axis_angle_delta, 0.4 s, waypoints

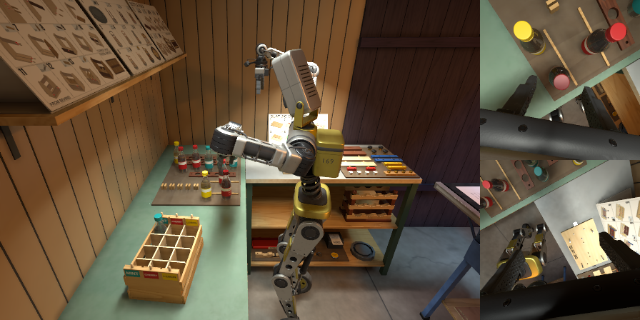R 302 -357 509, 0 0 -100, 0 -100 0, 110. L 402 20 217, 26 -15 -96, -52 -86 -1, 66. Base. Camera 60 1130 826, 21 -87 -45, -97 -23 0

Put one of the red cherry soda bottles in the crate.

right position: 0.0 0.0 0.0
left position: -0.1 -0.2 -0.2; rotation: -0.91 0.25 -0.33 0.4
base: 0.0 0.0 0.0
